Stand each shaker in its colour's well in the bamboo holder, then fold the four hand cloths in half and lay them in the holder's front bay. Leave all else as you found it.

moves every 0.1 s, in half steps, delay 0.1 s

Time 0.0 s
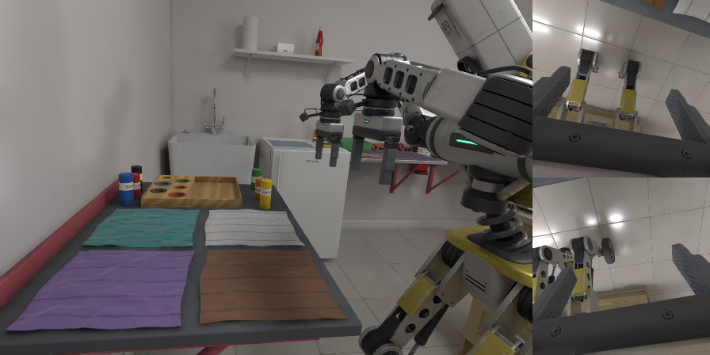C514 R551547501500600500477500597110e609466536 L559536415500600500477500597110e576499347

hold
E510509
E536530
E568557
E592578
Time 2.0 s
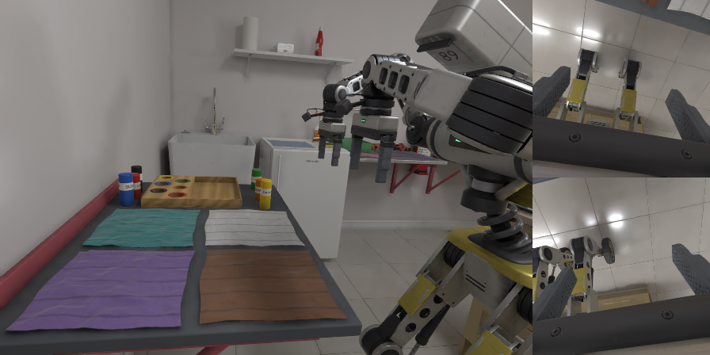C514 R556547507500600500483500599110e617466539 L558536420500600500483500599110e569499352

B500500443
B500500436
B500500430
B500500425
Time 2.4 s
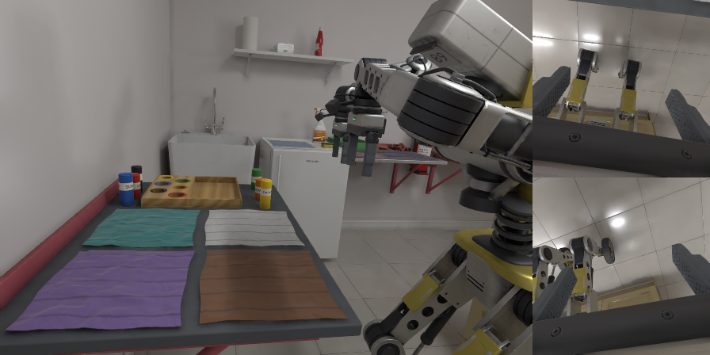C514 R571547521500600500501500600110e638466542 L558536435500600500501500600110e556499367

B500500422
R502500502 L500500502 B500500421
B500500421
R500500500 B500500422
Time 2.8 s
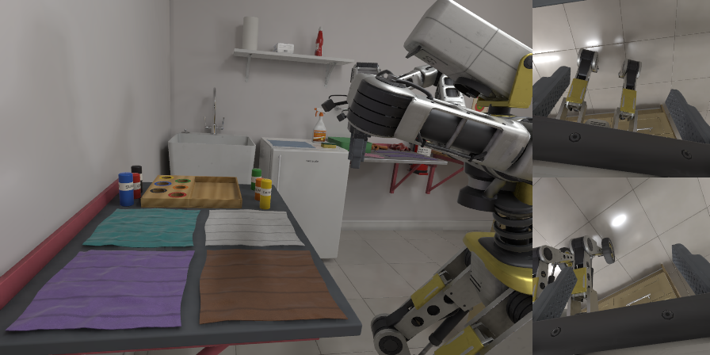C514 R591547534500600500521500598110e658466541 L561536452500600500521500598110e546499384

B500500424
B500500429
B500500435
B500500443
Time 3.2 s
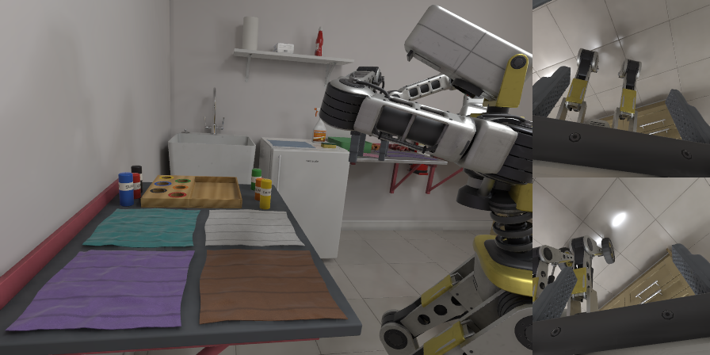C514 R616547543500600500543500591110e683466534 L568536471500600500543500590110e539499407

L499500498 B500500451
B500500460
R499500498 B500500470
R497500499 B500500481
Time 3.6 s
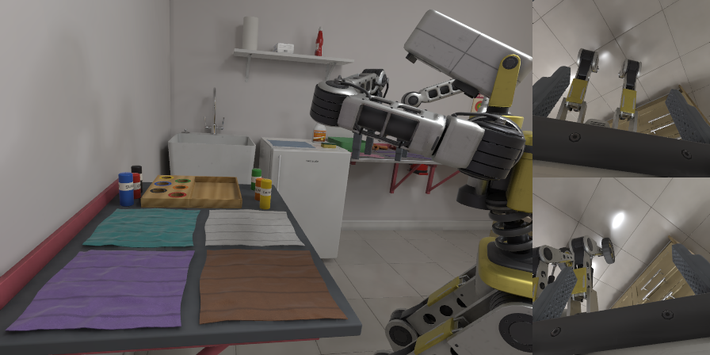C514 R634547546500600500556500583110e698466527 L575536481500600500556500583110e536499423

L499500498
B506500499
B517500501
B530500500
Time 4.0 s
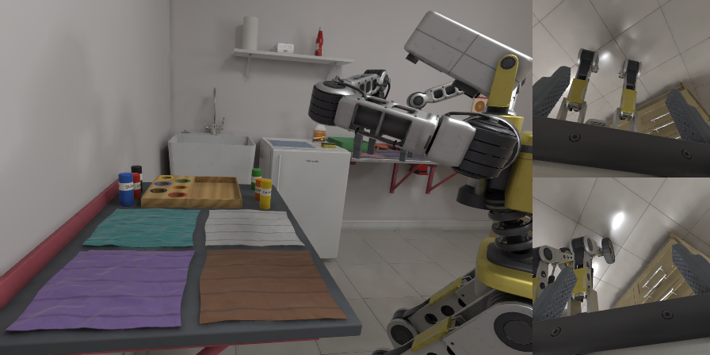C514 R637547546500600500559500581110e701466526 L576536484500600500559500581110e535499427

B542500499
B552500499
B559500500
B563500500
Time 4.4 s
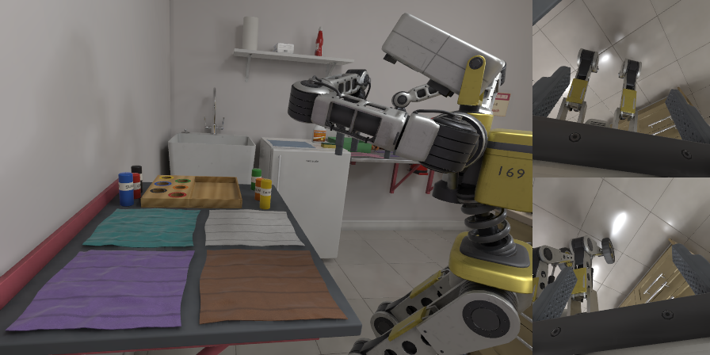C514 R623547556500600500559500581110e687466536 L563536494500600500559500581110e522499437

B564500500
B562500499
B558500499
B551500500
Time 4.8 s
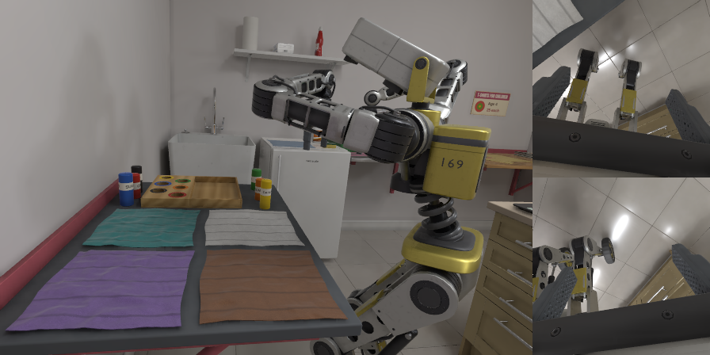C514 R601547572500600500559500581110e665466552 L540536510500600500559500581110e500499453

B542500500
B531500500
B519500500
B507500501
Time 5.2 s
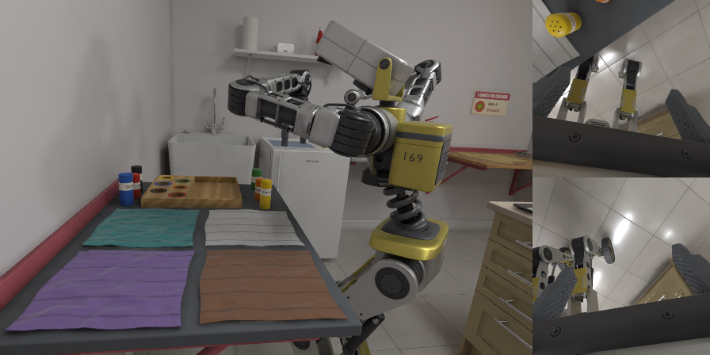C514 R586547584500600500559500581110e650466563 L525537521500600500559500581110e484499464

B500500507
B498500516
B499500527
R497500500 L497500500 B500500537
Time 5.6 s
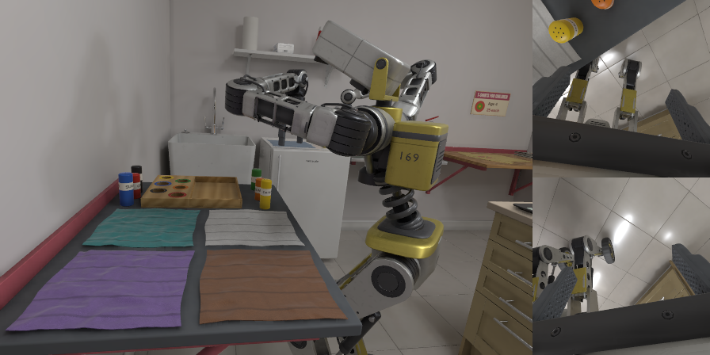C514 R581547584500600500556500583110e645466566 L522536520500600500557500582110e484499460

R497500499 L499500498 B501500547
R497500499 B501500555
B501500563
L499500498 B500500569
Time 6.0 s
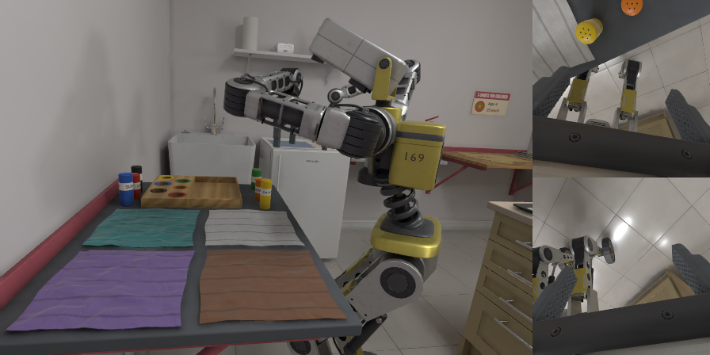C514 R566547582500600500546500589110e633466572 L516536511500600500546500589110e485499448

B500500574
B500500577
B500500580
B500500581
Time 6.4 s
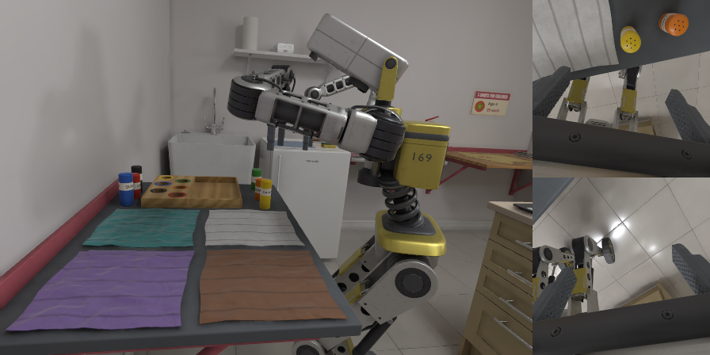C514 R542547574500600500525500597110e609466579 L509536494500600500525500597110e492499426

R500500498 B500500580
B500500578
R500500500 B500500575
B500500571
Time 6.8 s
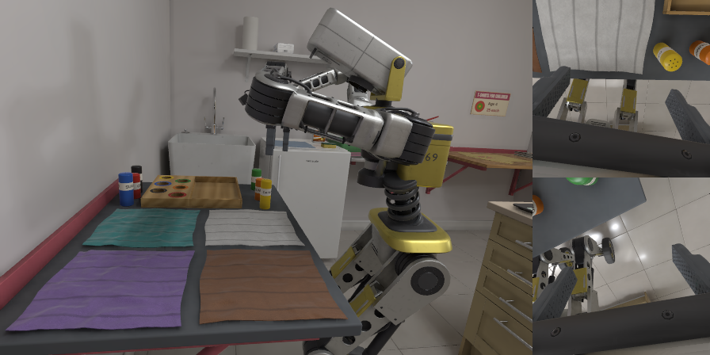C514 R516547557500600500498500600110e576466579 L505536471500600500499500600110e508499399

B500500565
B500500557
B500500549
L500500502 B500500540
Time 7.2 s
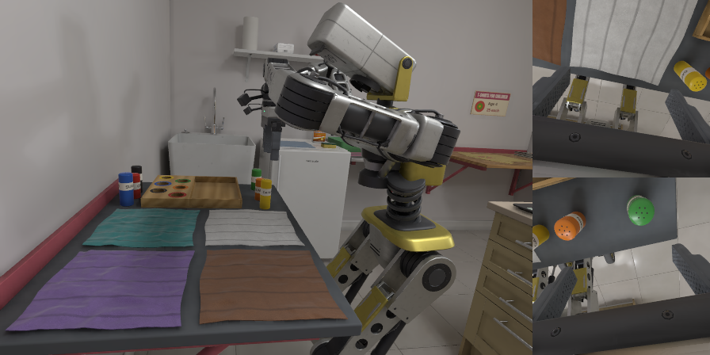C514 R502547544500600500482500598110e560466576 L506536456500600500482500598110e519499388

B500500531
R501500502 B500500520
B500500510
R501500502 L499500502
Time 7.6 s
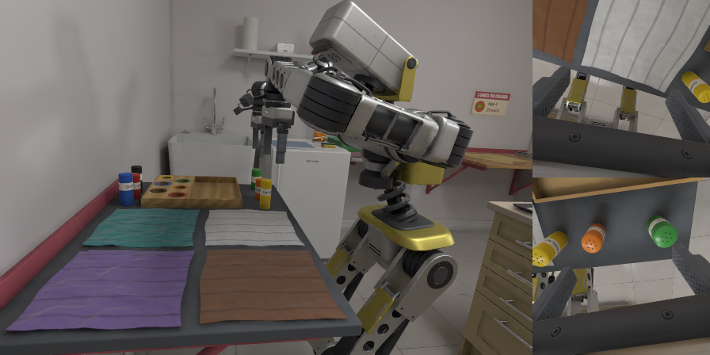C514 R495547534500600500472500596110e550466573 L507536448500600500472500596110e528499381

hold
hold
hold
R501506496
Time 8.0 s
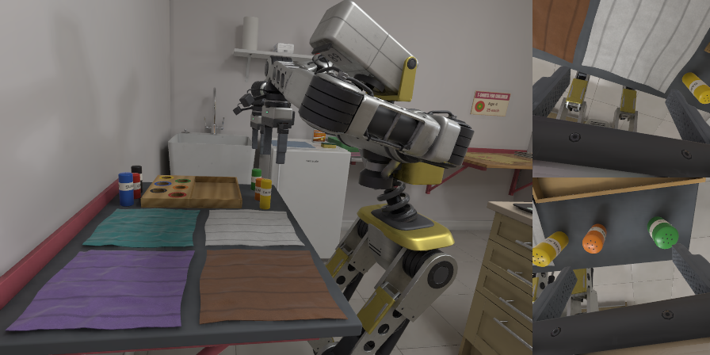C514 R495547535500600500472500596110e550466573 L507536448500600500472500596110e527499381

R503514490500502500484
R506524481
R510534474500504500481
R511544468500506500500
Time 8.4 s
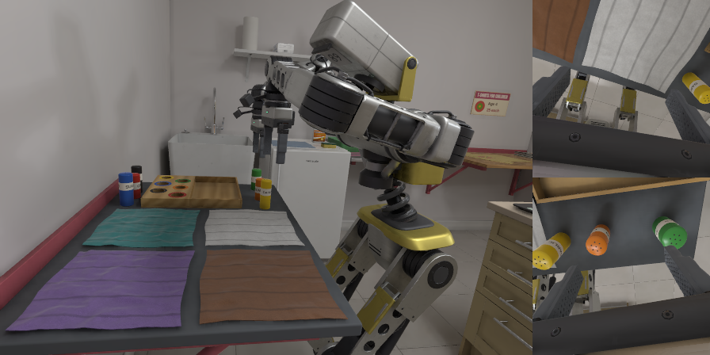C514 R495550532500600500473500596081e548466572 L507536448500600500472500596110e527499381

R513550464500506500485
R510552465500504500500e454506487
R508550471500504500500
R506550481
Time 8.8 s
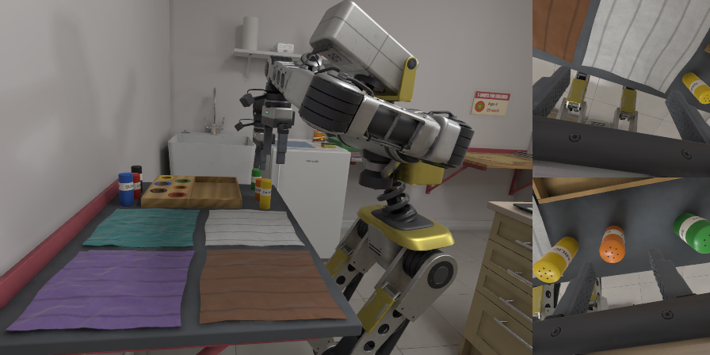C514 R498561524500600500476500597062e539466569 L507536448500600500472500596110e528499381

R503548488
R502548494e465522500
R501548498e466534511
R500544500e471530508
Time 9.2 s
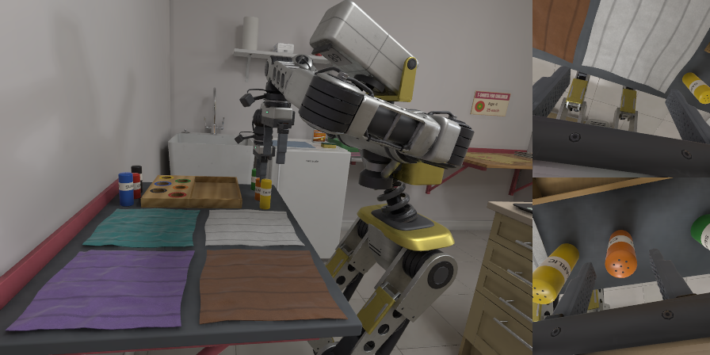C514 R499572522500600500477500597062e530469567 L507536448500600500472500596110e528499381

R499536502e475518499
R500524500
R500516500
R500508500
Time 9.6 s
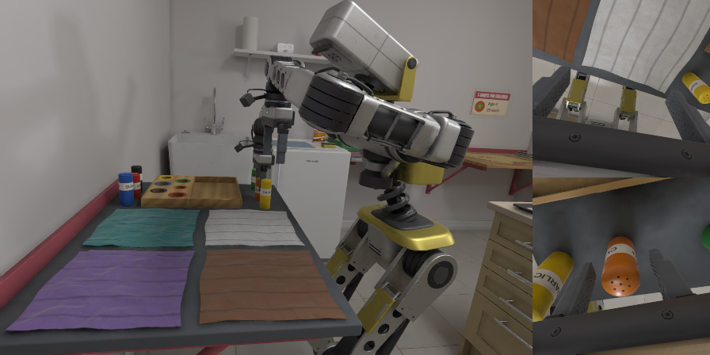C514 R499579522500600500477500597062e525473567 L507536448500600500472500596110e528499381

hold
hold
R500500500500502500495
hold
R500500500500500500495
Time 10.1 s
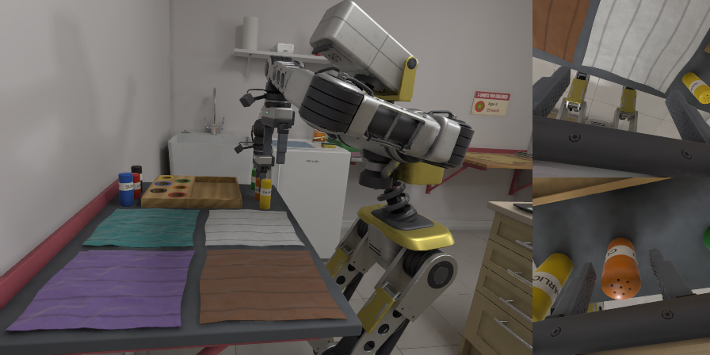C514 R499579522500600500478500598057e524474567 L507536448500600500472500596110e528499381

R500500500500500500495
hold
R500500500500500500495
hold
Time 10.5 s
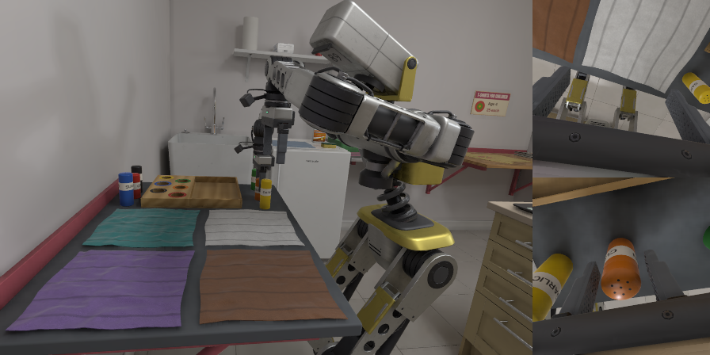C514 R499579522500600500478500598047e524474567 L507536448500600500472500596110e528499381

R500500500500500500495
hold
R500500500500500500495
hold
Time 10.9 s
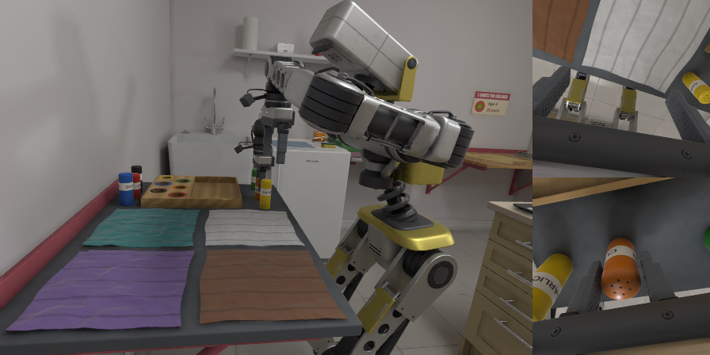C514 R499579522500600500478500598037e524474567 L507536448500600500472500596110e528499381

R500500500500500500495
hold
R500500500500500500495
hold
R500500500500500500495
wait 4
R500492500
R500482500
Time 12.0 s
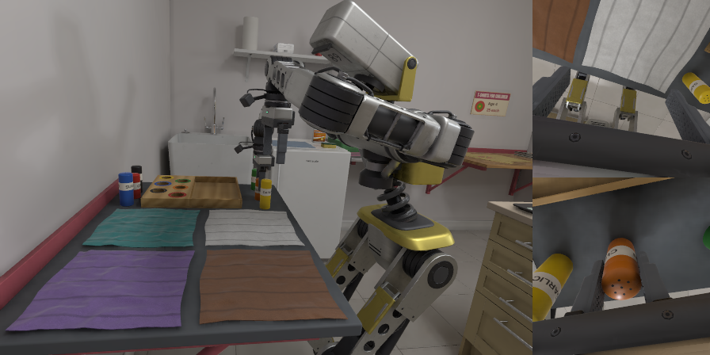C514 R499579522500600500478500598035e524473567 L507536448500600500472500596110e528499381

R502466501
R500454500
R492448500
R480448498
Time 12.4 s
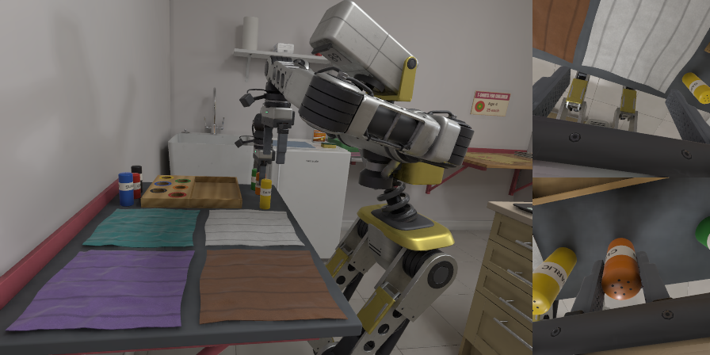C514 R499573522500600500478500598035e529471569 L507536448500600500472500596110e528499381

R461458497
R445470496
R426486495e463502477
R412496495e451506469
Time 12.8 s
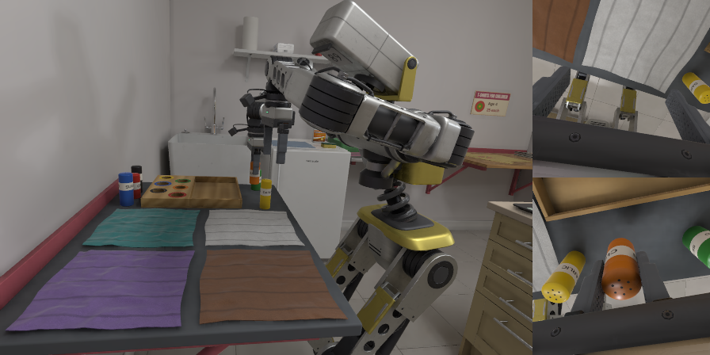C514 R491564522500600500478500598035e530471569 L507536448500600500472500596110e528499381

R404500495e445512467
R404500495e446516465
R404500493e447520466
R404500493e448534472
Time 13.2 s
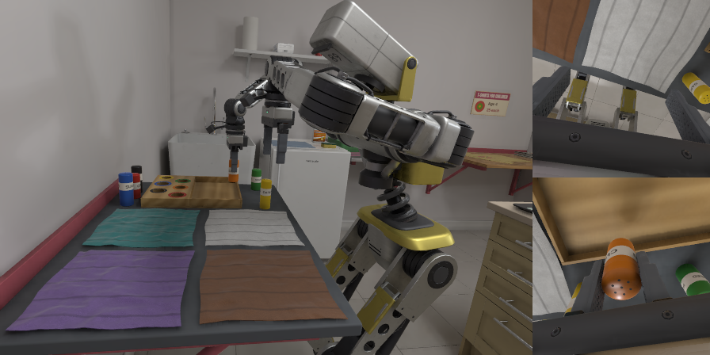C514 R471563521501600500478500598035e519473561 L507536448500600500472500596110e528499381

R404500495e448536470
R406500495
R406498495
R408500494
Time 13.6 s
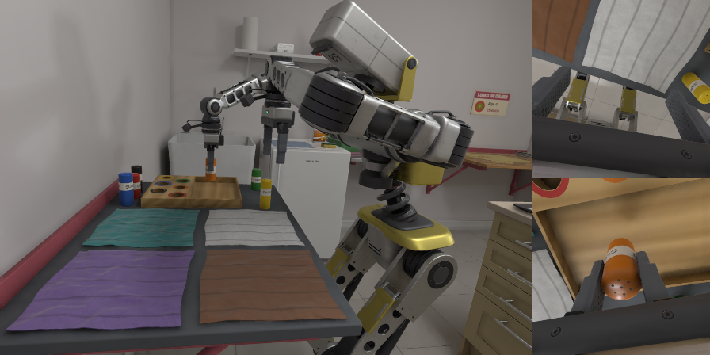C514 R451563519501600500478500598035e507480554 L507536448500600500472500596110e528499381

R414504496
R424508497
R442512498
R459516498
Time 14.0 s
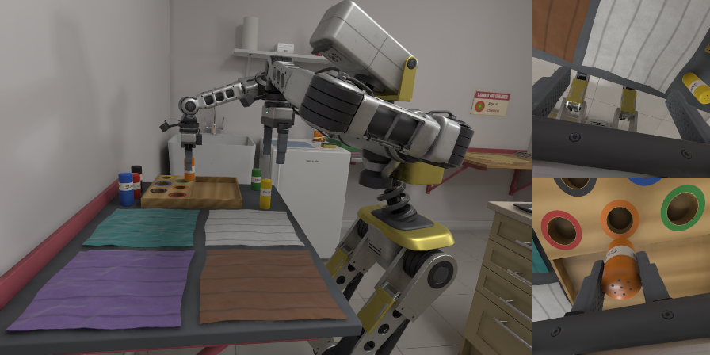C514 R433564518501600500478500598035e497488542 L507536448500600500472500596110e528499381

R477512500
R492508500
R500502500499500502500
hold
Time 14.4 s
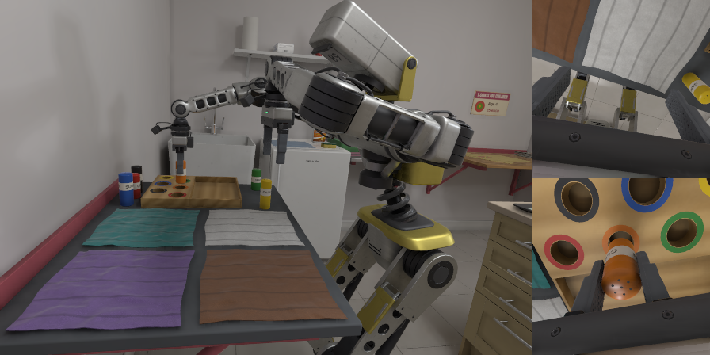C514 R427567518500600500478500598035e494493537 L507536448500600500472500596110e528499381

hold
hold
hold
R500498500 L500504500
Re502508501 L500512500e500512500
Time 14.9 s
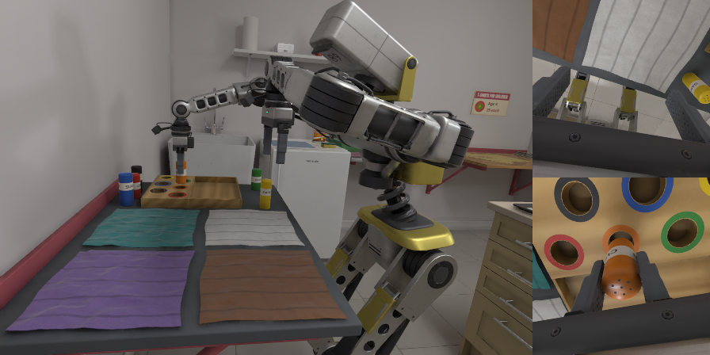C514 R427567518500600500478500598035e494493538 L507537448500600500472500596110e528499381

R500498500e504514501 L500520500e500522500
Re504518501 L500526500e500528500
Re504520501 L500530500e500532500
Re504524501 L500536500e500536500
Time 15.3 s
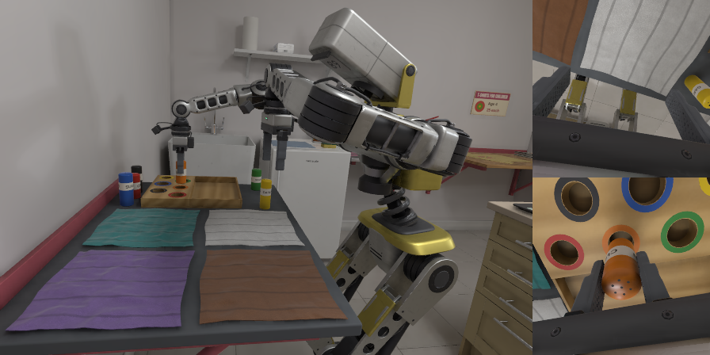C514 R427567518500600500478500598035e495495538 L507541448500600500472500596110e528503381

Re504526501 L500540500e500538500
Re504528499 L500538500e500538500
Re504528499 L500536500e500538500
Re502526499 L500532500e500532500
